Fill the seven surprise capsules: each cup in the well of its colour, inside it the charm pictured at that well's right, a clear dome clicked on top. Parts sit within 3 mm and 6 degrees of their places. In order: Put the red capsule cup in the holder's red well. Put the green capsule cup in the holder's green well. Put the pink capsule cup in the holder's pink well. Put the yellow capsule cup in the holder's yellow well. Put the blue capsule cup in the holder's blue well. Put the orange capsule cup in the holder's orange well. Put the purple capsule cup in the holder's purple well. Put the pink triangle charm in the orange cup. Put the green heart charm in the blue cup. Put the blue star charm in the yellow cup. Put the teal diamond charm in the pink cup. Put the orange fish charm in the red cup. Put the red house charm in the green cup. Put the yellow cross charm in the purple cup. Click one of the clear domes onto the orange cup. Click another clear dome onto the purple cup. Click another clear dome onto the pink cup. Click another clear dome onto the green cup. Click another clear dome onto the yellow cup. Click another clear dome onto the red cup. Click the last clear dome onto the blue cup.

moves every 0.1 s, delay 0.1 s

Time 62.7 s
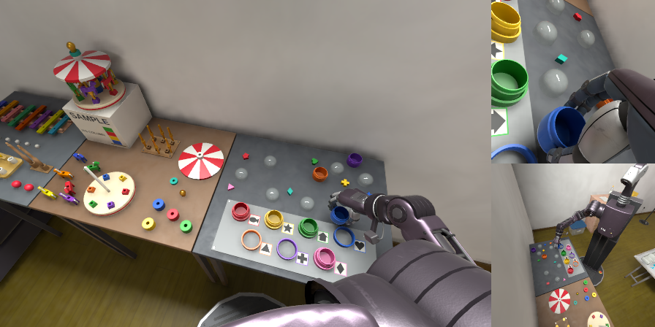C554 R566652314500600500443500582040t513511604i520564606m505564605r492536547l482535543e591600231 E480554

R506505479
hold
R499501500499500500500
hold
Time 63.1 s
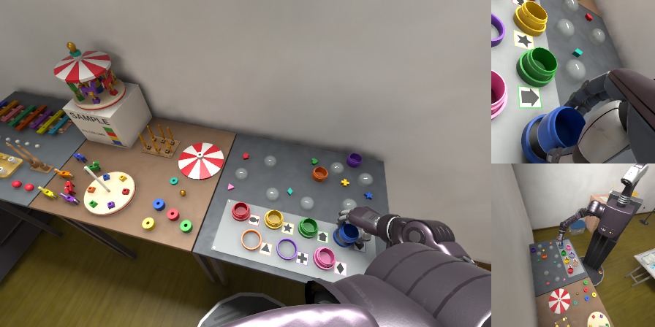C554 R569654305500600501442500581040t513511604i520564606m505564605r492536547l482535543e591596223 E480554

hold
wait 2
R498500501
hold
hold
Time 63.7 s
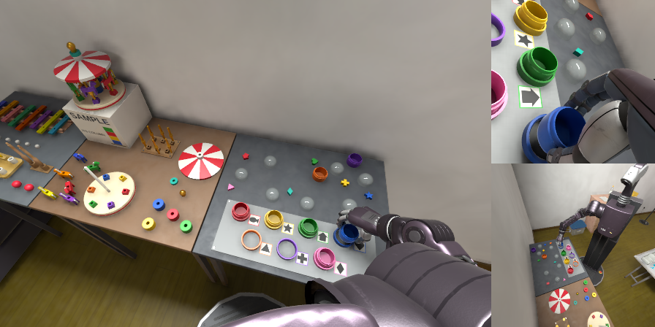C554 R569654304500600500442500581040t513511604i520564606m505564605r492536547l482535543e591596223 E480554

hold
R499509501
R499517501
R499518501
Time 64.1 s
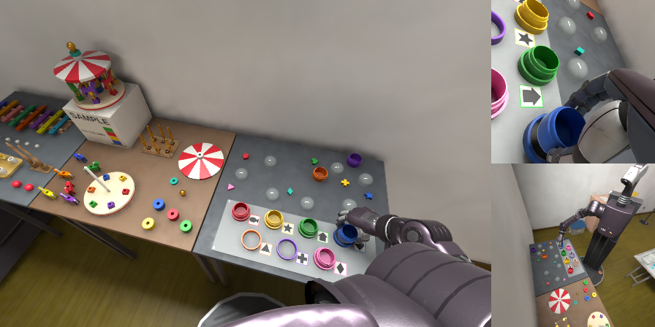C554 R569656305500600500442500581040t513511604i520564606m505564605r492536547l482535543e591596223 E480554

R499514501
R499508501
hold
R499500500
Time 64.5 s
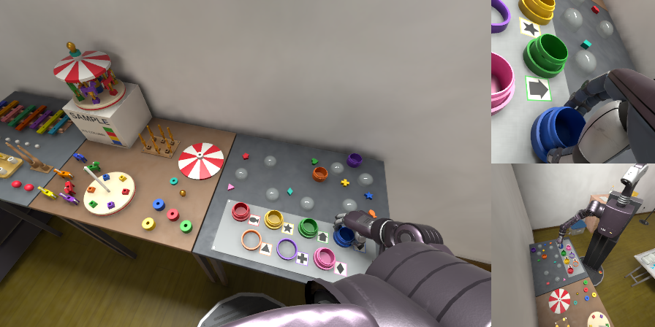C554 R569661305500600500442500581040t512511604i520564606m505563605r492536547l482535543e589598224 E480554

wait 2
R499501500t501508499i499496499m500496499
R499502500t499500500i500499500m500499500
Rt500498500i500502500m500502500
Rt500496500i500504500m500504500
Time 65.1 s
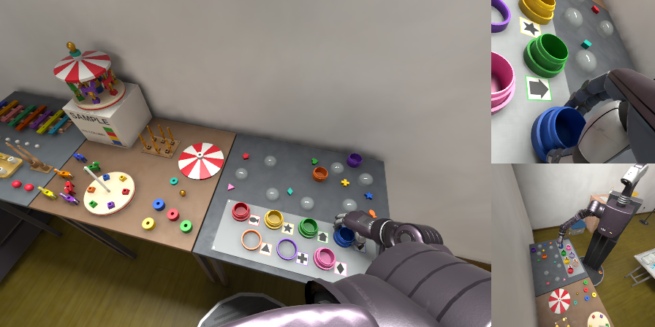C554 R569661305500600500442500581042t512509604i520564605m505564605r492536547l482535543e589598224 E480554

Rt500492500i500512500m500512500r500500501l500500501
Ri500510500m500513500r500497503l501498502
Rt500497500m500513500r500499505l501498504
Rt501501500i500501500m500503500r500499503l500499503
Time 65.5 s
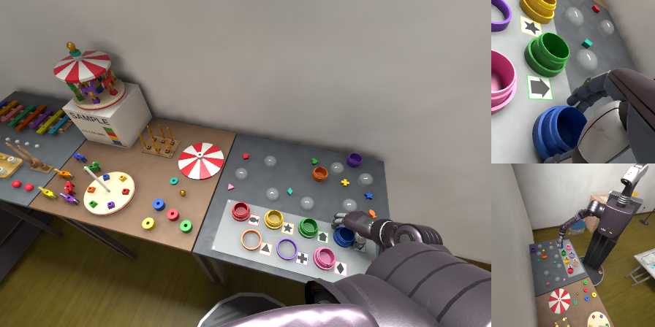C554 R569661305500600500442500581061t512502604i520575606m505576605r492534549l482534544e589598224 E480554

R499492502t501498500i500504500m500502500r500500502l500500502
R498479503r500500502l500501503
R497469513
R495468528r500500502l500500501
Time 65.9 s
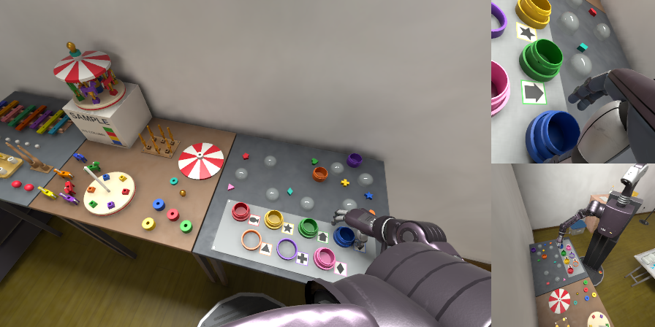C554 R569657306500600500442500581066t513500604i520579606m505579605r492534553l482533548e590597224 E480554

R493475544r500500502l500500501
R491487555
R490495560
R490499562r500500501l501499501e496511561
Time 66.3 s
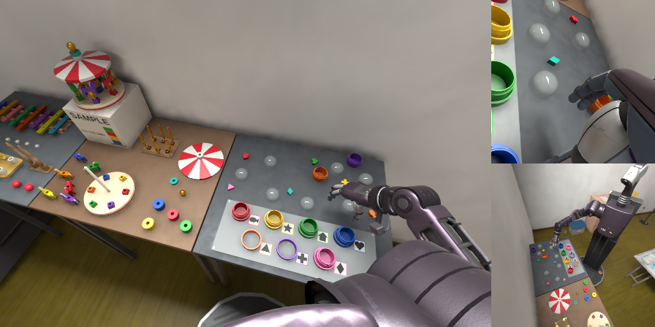C554 R566649323500600500442500581067t513500604i520579606m505579605r492534555l482534549e594598238 E480554

R490500560e492509559
R490500560e488507558
R491502554e485504552
R493505546e483504544
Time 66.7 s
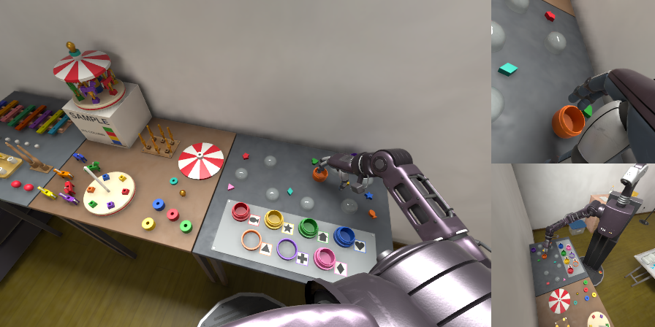C554 R563648346500600499442501581067t513500604i520579606m505579605r492534556l482533550e592601261 E480554

R495505531
R496503515
hold
hold
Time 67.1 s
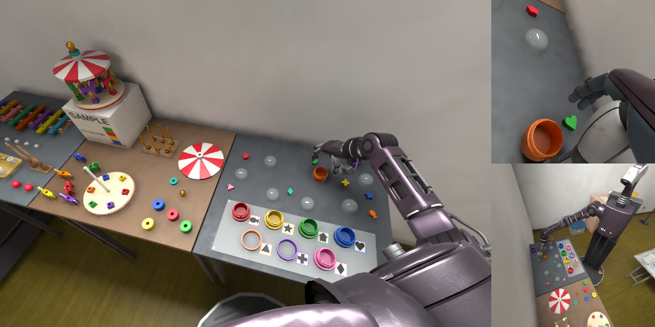C554 R561650357500600499442501581067t513500604i520579606m505579605r492534556l483533550e587602274 E480554

hold
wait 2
R500500499
hold
hold
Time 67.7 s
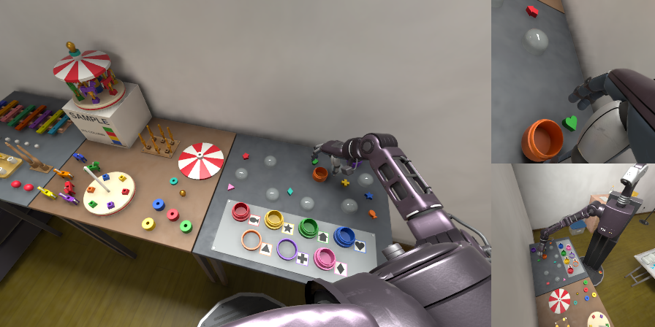C554 R561650357500600500442500581067t513500604i520579606m505579605r492534556l483533550e586602274 E480554

hold
R499514499500499500500t500506500i500496500m500495500
R500528499
R499531499i500496500m500495500
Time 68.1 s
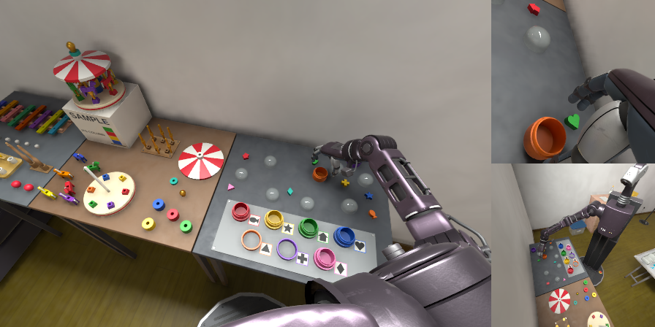C554 R562654357500600500441500581062t513502604i520577606m505577605r492534556l483533550e586603274 E480554

R499524500t500505500i500496500m500495500
R499514499t500505500i500496500m500495500
Rt500505500i500496500m500495500
Rt499505500i500496500m500495500
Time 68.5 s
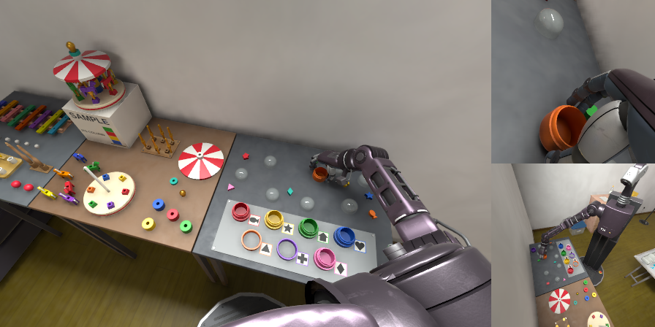C554 R562662356500600500441500581050t513509604i520572606m505570605r492534556l483533550e582606274 E480554

R499499500t499505500i500496500m500495500
Ri500495500m500495500
Rt500499500i500495500m500501500
Ri500495500m500501500
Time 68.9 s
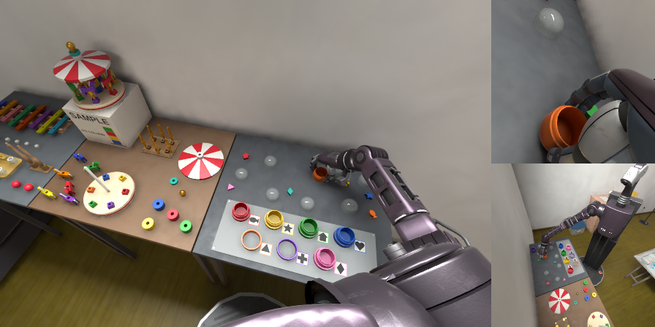C554 R562662357500600500441500581043t512511605i520567606m505567605r492534556l483533550e582606274 E480554

Rt500502500i500499500m500498500
Rt501510499i499498499m500495499r500500499l500500499
Rt501516498i499495499m500493499r500500497l500500498
Rt501517497i499493499m500493498
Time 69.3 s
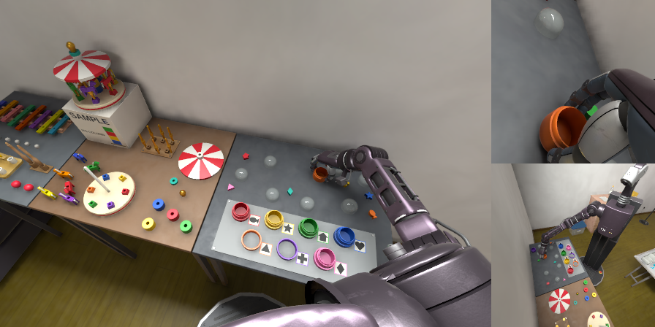C554 R562662357500600500441500581042t512511604i520566605m505566605r492534555l482533550e582606274 E480554

Ri499492499m500491498l501500498
Rr500500498l501500498
R499493499t501515498r500500498
R498481498r500500498l500500498
R492472493
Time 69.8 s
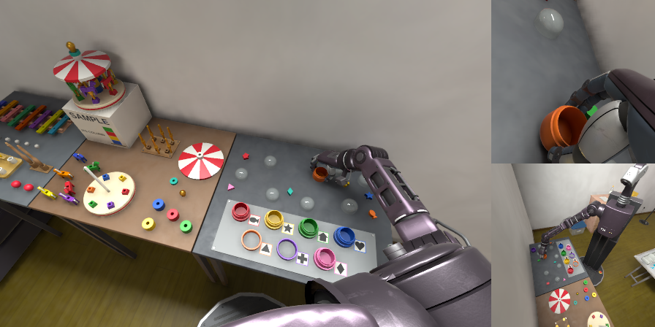C554 R562661356500600500441500581041t513513604i520566605m505566605r492534552l483533547e583606274 E480554

R482469483500499500500r500500498l500500498
R471475473
R463486466500498501500
R458496461r500501498l500501499e495512473
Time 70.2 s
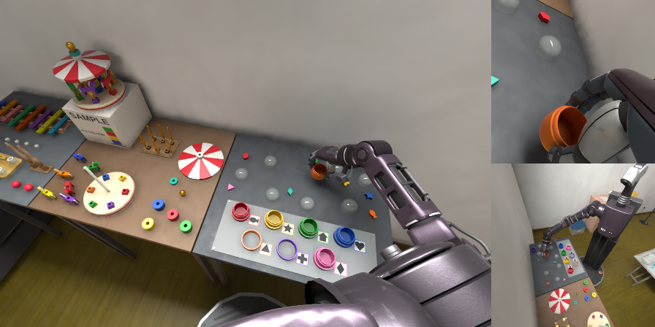C554 R556651351500600500441500581041t513512604i520565605m505566605r492533550l482533545e587604269 E480554

R458499461500498500500e491514474
R457500461500498500500e488515475
R457500461
R457500461500498500500
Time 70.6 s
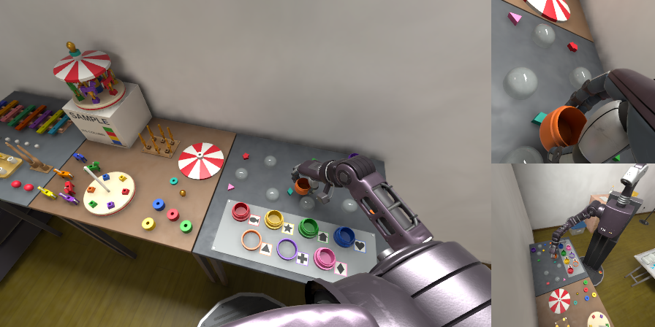C554 R540649336500600501439500579041t513512604i520565605m505566605r492534548l482534544e584609259 E480554

R457500461i500492499r499501499l500501499
R457500461499498500500
R457500461499498501500
R458502462
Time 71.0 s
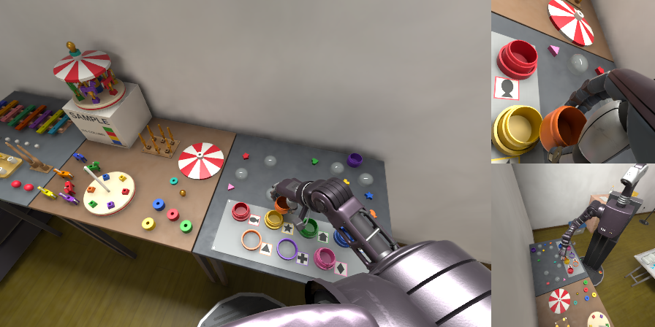C554 R524649321500600500437500578041t513512604i520565605m505566605r491535547l482535543e577614250 E480554

R459504463500498500500e471513473
R464507467500498500500
R470512473
R480512482
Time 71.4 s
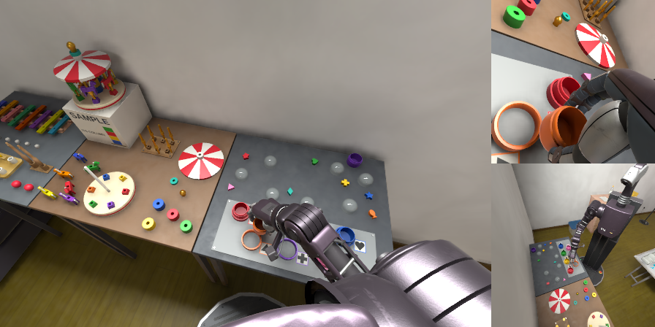C554 R508651307500600500435499576040t513512604i521565605m505566605r491535547l482535543e567619240 E480554

R490508492
hold
hold
hold
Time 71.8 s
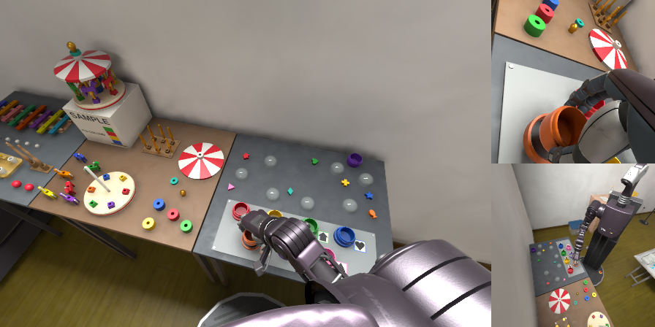C554 R503654302499600500435499576040t513512604i521565605m505566605r491535547l482535543e563620236 E480554

R499499500
hold
R499504500
R500513501
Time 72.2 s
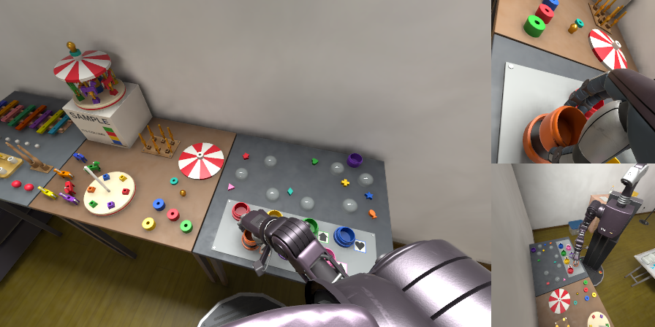C554 R503654302499600500435499576040t513512604i521565605m505566605r491535547l482535543e563620236 E480554

R500518501
R499516500
R499511500
hold
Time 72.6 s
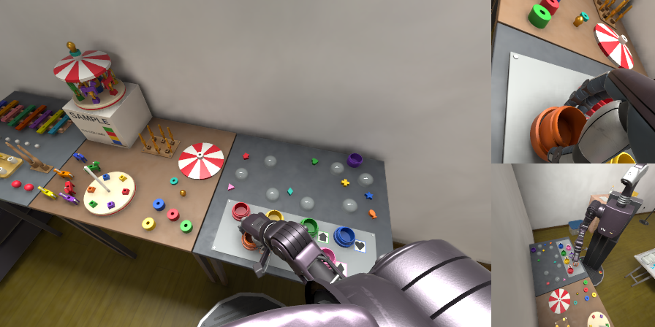C554 R503660302499600500435499576040t513512604i521565605m505566605r491535547l482535543e563620235 E480554

hold
hold
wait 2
R499501500t500508499i499496500m500496499
R499502500t499500500i500499500m500499500
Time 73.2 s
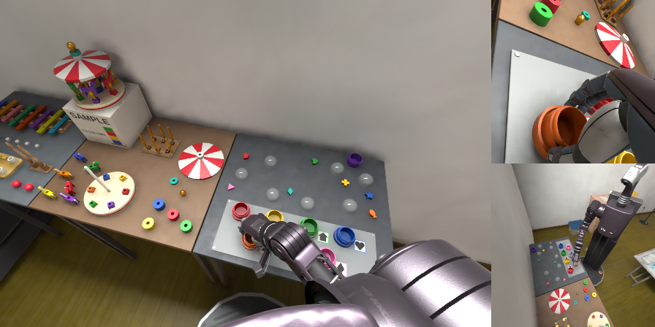C554 R503661302499600500435499576040t513512604i521565605m505566605r491535547l482535543e563620235 E480554

Rt500498500i500502500m500502500
Rt500496500i500504500m500504500
Rt500492500i500510500m500510500r500500501l500500501
Rm500511500r500499505l501498502
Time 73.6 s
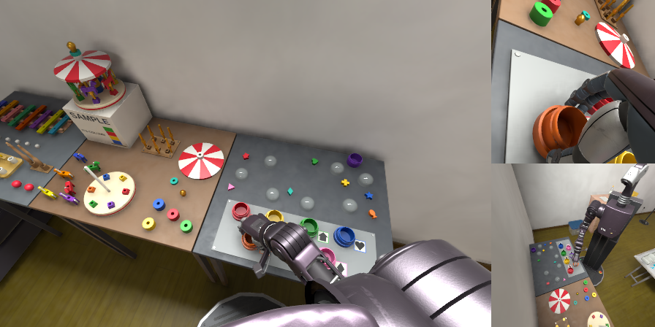C554 R503661302499600500435499576047t512509604i521568606m505568605r491535547l482535543e563620235 E480554

Rt500496500i500505500r500499504l500499504
Rm500502500l500499503
R499498500i499500500m500499500r500500502
R500487501l500500501
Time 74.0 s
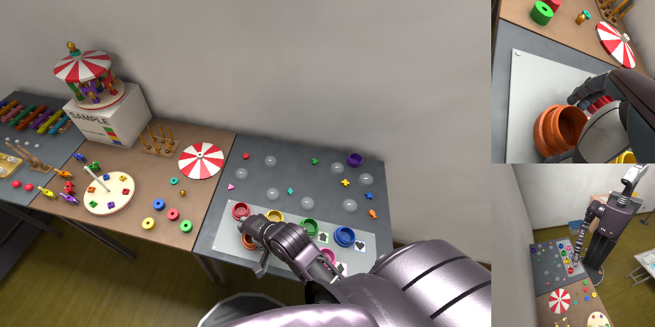C554 R503661302499600500435499576060t512503604i521575606m506577605r491534551l482533547e563620235 E480554

R503475503500501500500r500500502l500500501
R512468511500503500500r500500502l500500501
R523470519500505499500l501500501
R534480527500506499500r500500502l501500501
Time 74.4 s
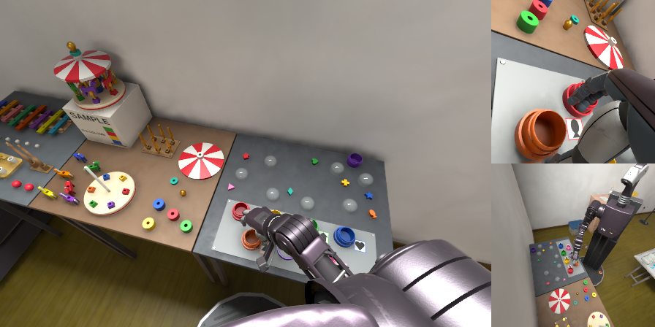C554 R507652305499600500437499578060t512503604i520575606m505576605r491534554l481533548e565620237 E480554

R541490531500506500500l500500501
R544497534500506500500l500500501
R545499535500506500500l500500501
R545500535500506500500e521488516
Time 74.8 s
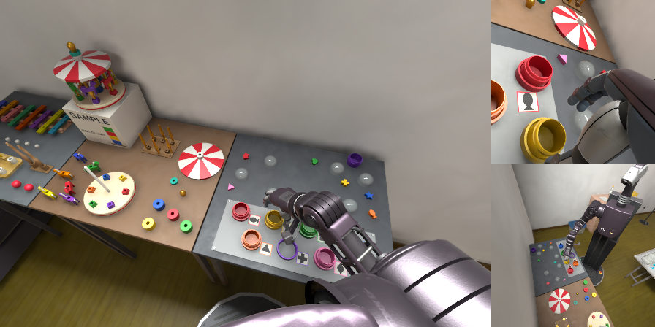C554 R522648317500600500443500582060t512503604i520575606m505576605r491534555l482533549e574616244 E480554

R545500535500506499500e518488516
R545500534500506499500e516488517
R545500535500506499500
R545499535500506500500
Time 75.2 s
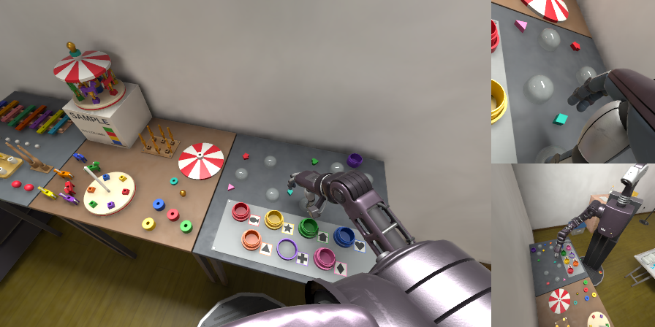C554 R540648330500600500450500587060t512503604i520575606m505576605r491534555l482533549e581612251 E480554

R545499535501506500500
R545499534501506499500
R544500534500506499500
R544500534500506499500
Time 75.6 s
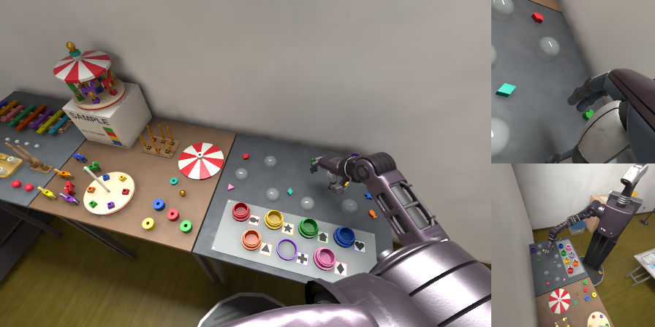C554 R558648344500600500457500590060t512503604i520575606m505576605r491534555l482533549e587607259 E480554

R545499535500507500500
R545499534501507500500
R545499534501506499500
R543500533500506499500
